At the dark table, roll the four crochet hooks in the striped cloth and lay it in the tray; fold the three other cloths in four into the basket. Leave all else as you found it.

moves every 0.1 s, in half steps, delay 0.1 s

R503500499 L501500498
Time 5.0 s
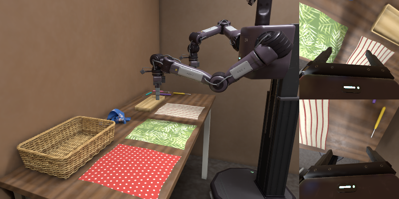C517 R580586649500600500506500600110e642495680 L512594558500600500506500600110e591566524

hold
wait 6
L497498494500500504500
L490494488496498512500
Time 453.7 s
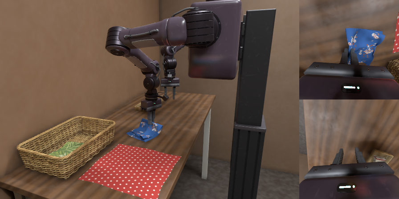C517 R530601570500600500400500501037e588501604 L501618512496600496432494427008e474510460

hold
L498490495503500499500
L494478490
L486462484504500497500
L482448477505500496500
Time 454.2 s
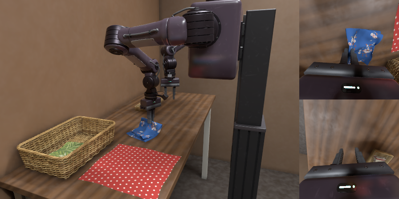C517 R530601570500600500400500501037e588501604 L500614511497600497432496427008e471507456

L481440476505500494500
L484436478506498492500
L487432482508496493500
L488430485509496491500
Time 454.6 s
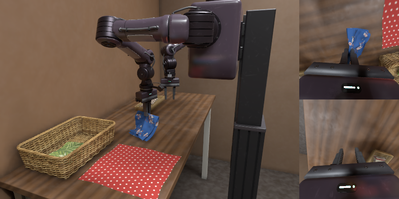C517 R530601570500600500400500501037e588501604 L496602507501600501433502426008e468501446

L485430485509494491500e490462436
L482432486509492491500e496462442
L477436488508492493500
L472438488508492493500
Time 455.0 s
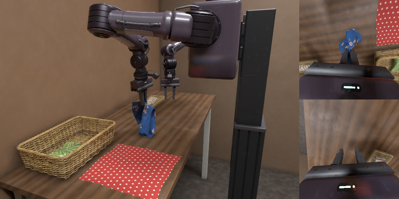C517 R530601570500600500400500501037e588501604 L492586504507599509437511423008e466493433

L467438490508492493500
L461442489507490495500
L457448487506490497500
L452458484506490497500
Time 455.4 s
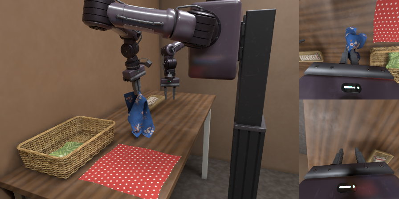C517 R530601570500600500400500501037e588501604 L485572502511598515443519420008e466488420

L442470481504490497500
L436480480501492498500
L432484478500492500500
L432486476500490500500
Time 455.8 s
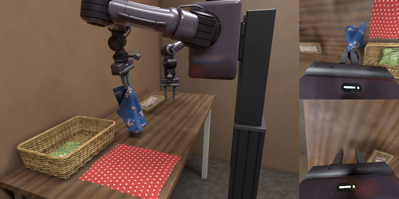C517 R530601570500600500400500501037e588501604 L472564499512597519449523417008e468486412

L432490476499490502500e506488489
L433492477499492502500e506478497
L431494477497494501500e505476503
R503502499 L431498477496494503500e502482513
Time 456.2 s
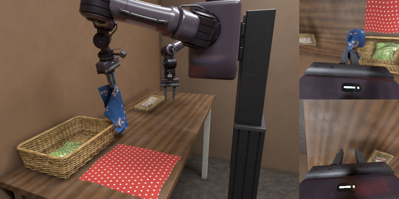C517 R530601570500600500400500501037e588501604 L456562494510597520455522414008e469483409

L431502477494494503500e500488518
L430506475494494503500
L433508477494494503500
L439506479494494503500
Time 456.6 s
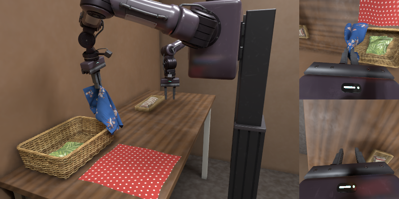C517 R530601570500600500400500501037e588501604 L440562489508598516459518411008e469480413

L455504483495496504500
L472504488496496503500
L488502494
L496502498499500502500
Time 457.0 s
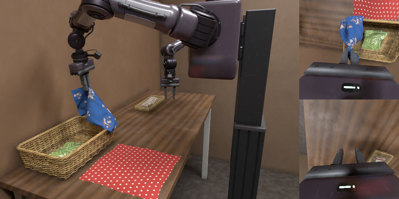C517 R530601570500600500400500501037e588501604 L430563485506599513462514409008e468480417

hold
hold
hold
hold
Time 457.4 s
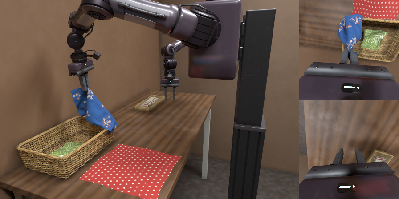C517 R530601570500600500400500501037e588501604 L429563485505599512462513409008e468480417

hold
hold
hold
hold
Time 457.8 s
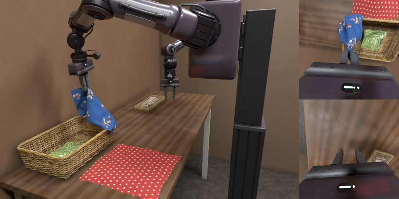C517 R530601570500600500400500501037e588501604 L429563485505599512462513409008e468480417

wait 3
L509494500
L519488503497500501500e506482501
L533478506496500503500e510470503
L545472510495500502500e512468504
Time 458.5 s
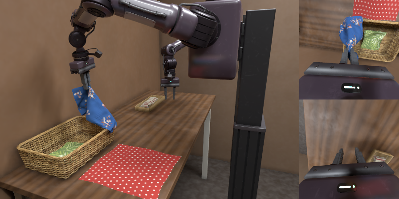C517 R530601570500600500400500501037e588501604 L432561486505599511462512408008e469479417

L552474513495500502500e510472507
L554480517495500502500e512468511
L557486521495500502500e511474514
L559494521495500502500e506486514
